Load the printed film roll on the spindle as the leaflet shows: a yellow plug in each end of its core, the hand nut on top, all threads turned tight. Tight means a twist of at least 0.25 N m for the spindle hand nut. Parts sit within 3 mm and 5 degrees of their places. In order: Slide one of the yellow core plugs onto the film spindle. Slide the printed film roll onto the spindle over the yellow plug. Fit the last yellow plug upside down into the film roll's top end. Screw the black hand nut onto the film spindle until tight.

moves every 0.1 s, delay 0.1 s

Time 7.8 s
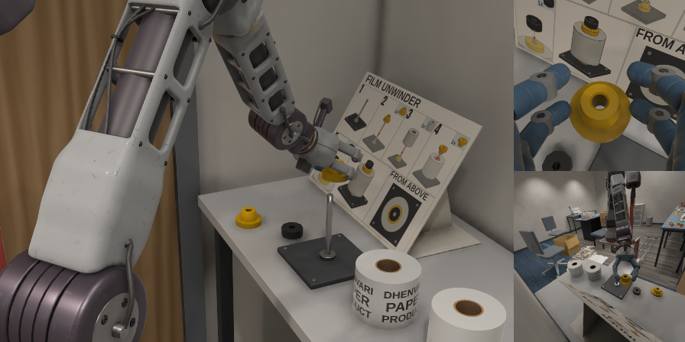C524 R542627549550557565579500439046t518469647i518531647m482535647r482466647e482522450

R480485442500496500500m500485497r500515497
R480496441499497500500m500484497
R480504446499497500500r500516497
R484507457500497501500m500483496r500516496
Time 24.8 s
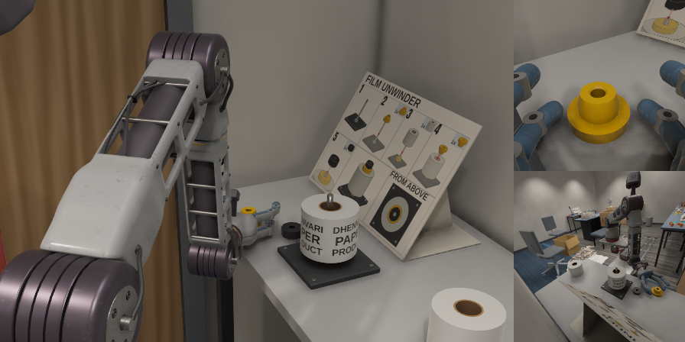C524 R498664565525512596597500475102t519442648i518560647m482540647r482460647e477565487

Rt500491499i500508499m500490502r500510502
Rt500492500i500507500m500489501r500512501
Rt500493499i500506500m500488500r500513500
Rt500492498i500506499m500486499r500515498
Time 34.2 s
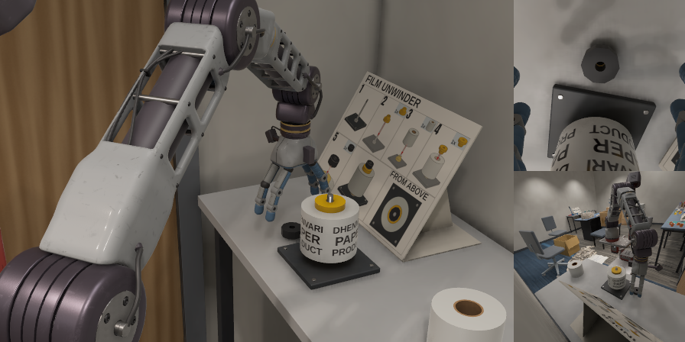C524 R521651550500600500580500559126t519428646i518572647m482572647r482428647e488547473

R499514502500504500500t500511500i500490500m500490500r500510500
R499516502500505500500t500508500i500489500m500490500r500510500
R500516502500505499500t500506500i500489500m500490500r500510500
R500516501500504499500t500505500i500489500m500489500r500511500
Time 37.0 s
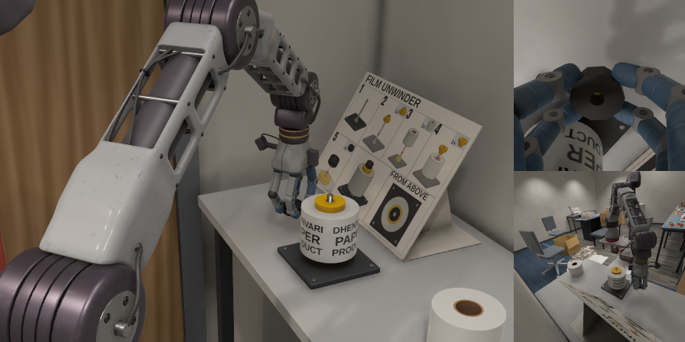C524 R521653551502600503555496584024t519478645i518518645m482519645r482478646e488547473

R502469497500444497500t500515494i500474488m500472487r500533484
R502470497500443496500t500516494i500473487m500471486r500534483
R503470496500444496500i500472487
R503469495500444497500
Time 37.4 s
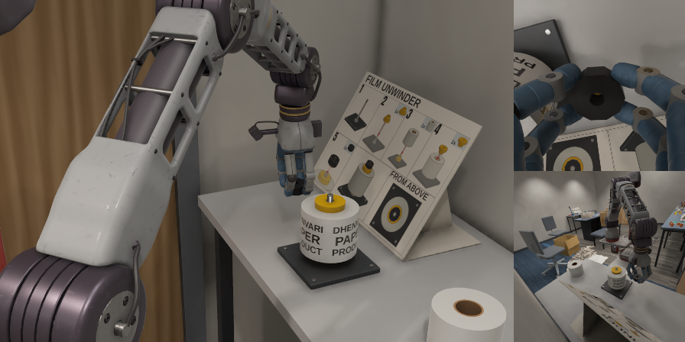C524 R522640550503600506472495596023t519479644i518518645m482518645r482479646e486540468

R504470493499444496500
R505471491499444496500t499515494i500473487
R508474487498444496500i500474488m500472487r500533484
R510478484498444496500
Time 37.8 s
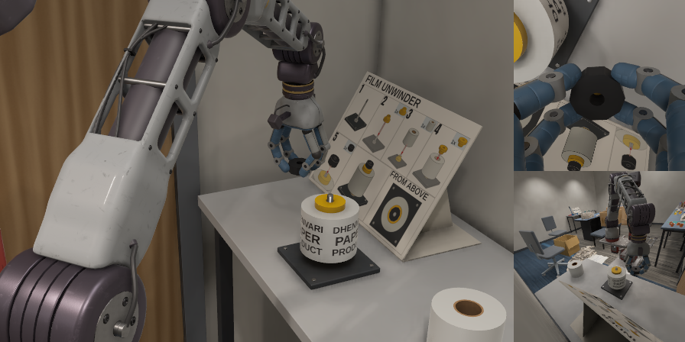C524 R524628547503600508413499549023t519478644i518517645m482518645r482479646e485534463

R512483480497445497500
R513490477496446498500
R515498476495450499500
R514504476494457501500
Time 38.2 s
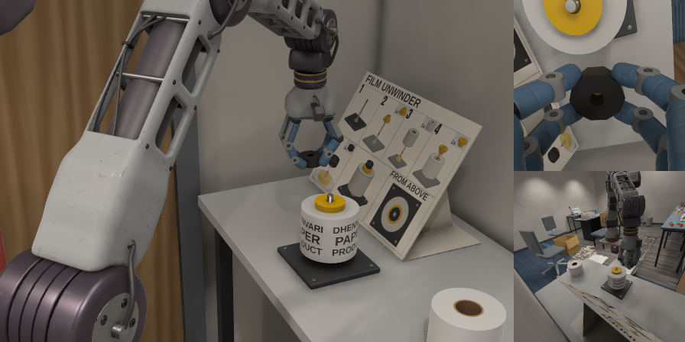C524 R529622539503600506403504476023t519478644i518518645m482518645r482479646e486529457

R512506480495468501500
R510506485497480501500
R505503490498490501500
R503502495t500512496i500478491m500476490r500530487
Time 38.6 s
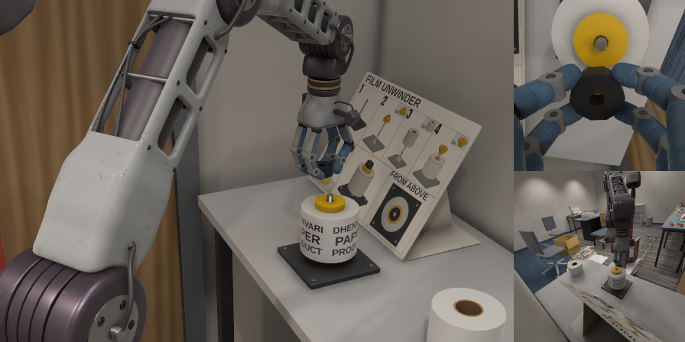C524 R533624532501600501419501441023t519478644i518518645m482518645r482479646e489528455

Rt500507498i500484494m500482493r500524490
hold
hold
R501501497501499500500
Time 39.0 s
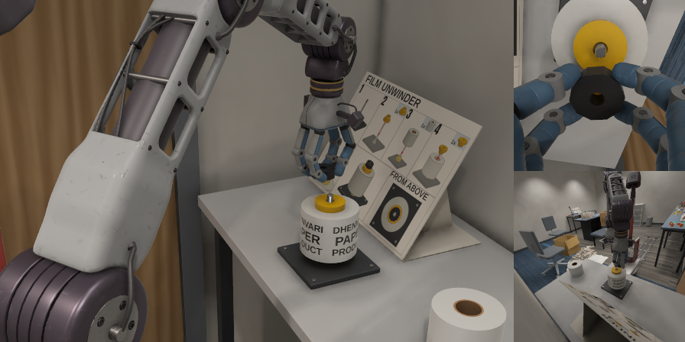C524 R534624530500600500421500439024t519478645i518518645m482519645r482478646e490528455

R504502493501497500500
R507505488500495500500
R508509487500495499500
R506512489500496500500
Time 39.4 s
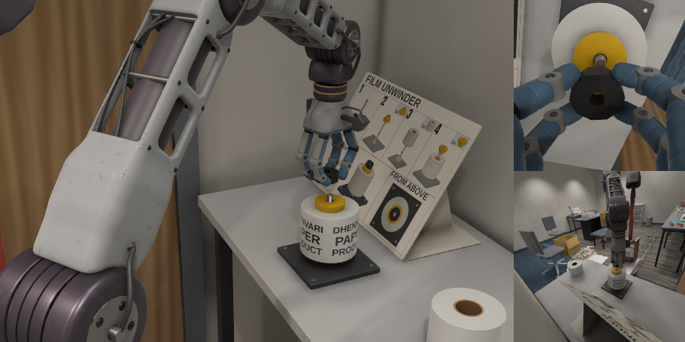C524 R535625528500600500423500436024t519478645i518518645m482519645r482478646e490528453

R503512493500498500500
R501511497
R500508499
R500506500
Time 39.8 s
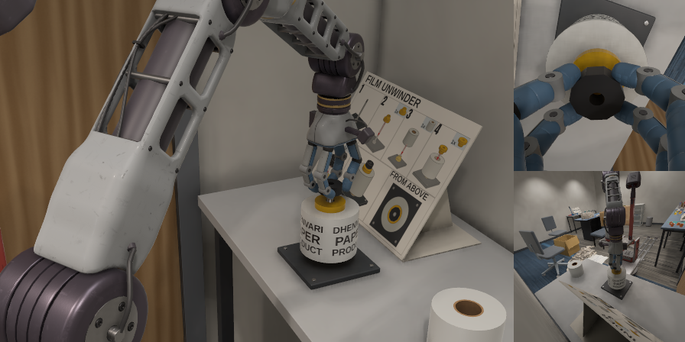C524 R537630525500600500426500433024t519478645i518518645m482519645r482478646e491528453

R500504501500503500500
R500502501500520500500
R499501501500540500500t499509497i500482493m500480492r500525489
R499501501500556500500t499511496i500478491m500477490r500528487
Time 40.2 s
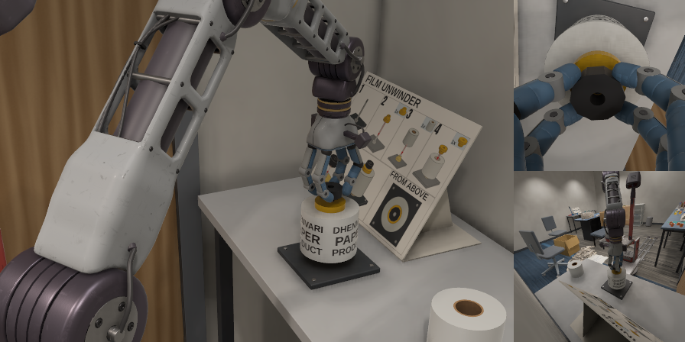C524 R537632525500600500415500447024t519478645i518518645m482519645r482479646e492528453

R500501501500562500500t500513495i500475489m500474488r500531485
R500501501500565500500t500514494i500474488m500472487r500532484
R500501502500565500500
R500500501500565500500
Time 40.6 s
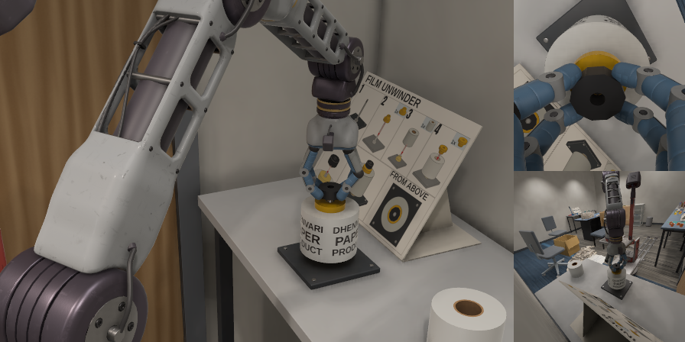C524 R537632525501600501404500528023t519479644i518518645m482519645r482479646e491528453

R501500501500565500500r500532484
R501500501500565500500t499514495r500533484
R501500501500565500500i500473487
R501500501500565500500
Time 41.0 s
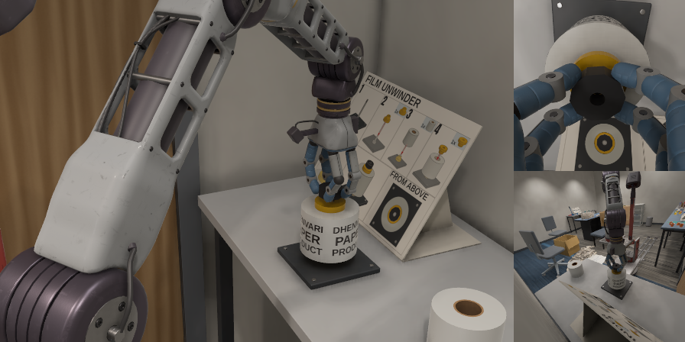C524 R537632525501600500462500592023t519479644i518518645m482519645r482479646e492528453

R501500500500565500500
R501500500500565500500
R501500500500565500500
R501500499500565500500i500474488r500532484
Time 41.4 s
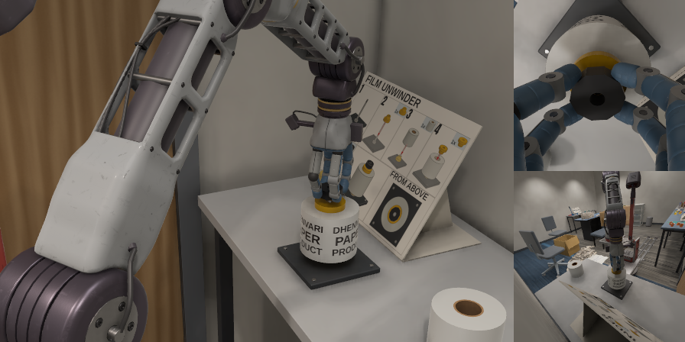C524 R537632525501600500548500588023t518478644i518518645m482519645r482479646e492529454

R501500499501565500500
R500500499501565500500
R500500499500565500500
R500500499500565500500
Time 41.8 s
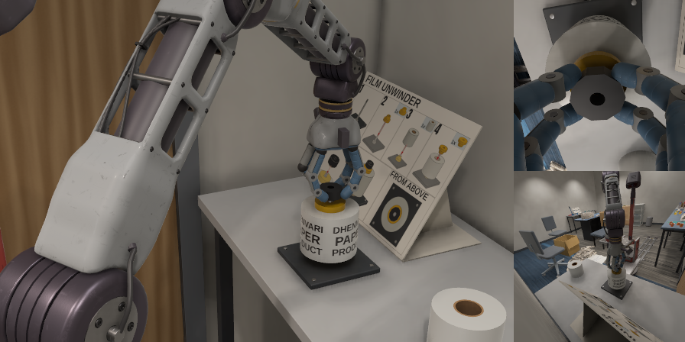C524 R538632525500600501596500528023t518478644i518518645m482519645r482479646e492528453

R500500499500565500500
R499500499500565500500
R499500499500565500500
R499500499500565500500
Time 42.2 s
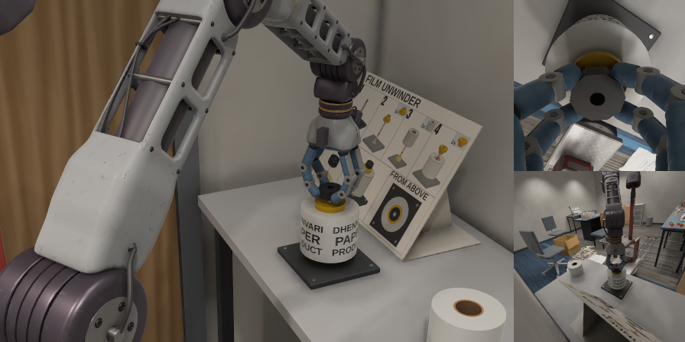C524 R537632525500600501575500434024t519478644i518518645m482519645r482479646e492528453

R499500500500565500500
R499500500500565500500
R499500500500560500500
R499500500500540500500
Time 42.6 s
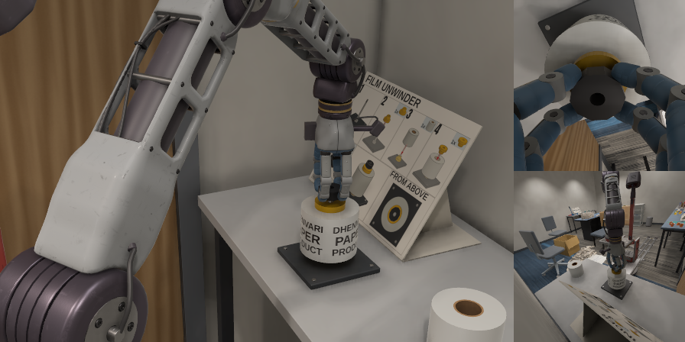C524 R537632525500600501495501400023t519478644i518518645m482519645r482479646e492528453

R499500500499517500500t500513495i500475488m500473487
Rt500510496i500478490m500477490r500528487
Rt500507498i500482493m500481493r500524490
Rt499510497i500479491m500477491r500528488
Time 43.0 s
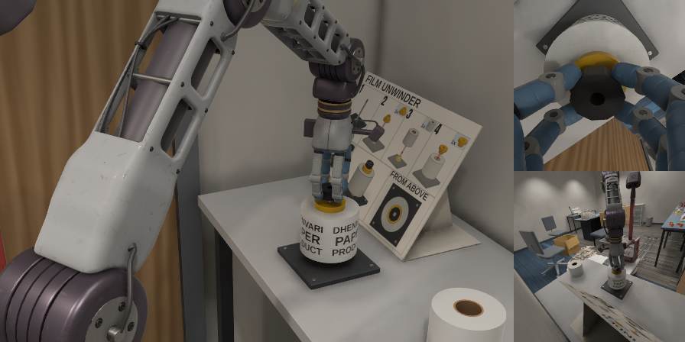C524 R537632525500600500471500404024t519478645i518518645m482519645r482479646e492528453

R500500500500499500500t500505499i500489496m500488496r500515495
R500500500500496500500t500501500i500499500m500499500r500501500
R500500500500493500500t500500499i500501500m500501500r500499500
R500501501500491500500t500499500
R500501501500492500500m500501500
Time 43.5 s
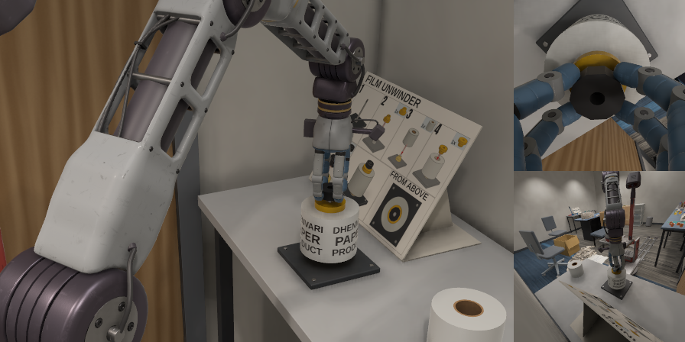C524 R537632525500600500476501403027t519477645i518520646m482520646r482477646e492528453

R500501501500492500500t500499500i500500499r500500499
R500500501500488500500t500495500i500504500m500505500r500496500
R500499501500480500500t500490501i500510500m500511500r500492500
R500499501500466500500t500492501i500512501m500513500
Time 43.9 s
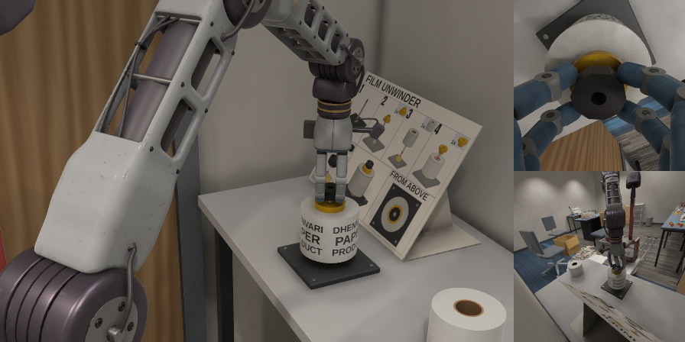C524 R537632525500600500489500401031t519475645i518522646m482522646r482476646e492528453

R500498500500451500500i500508501m500507501r500495501
R500499500500440500500t499500501i500503501
R500498500500436500500m500499500
R501499500500435500500i500499500m500499500
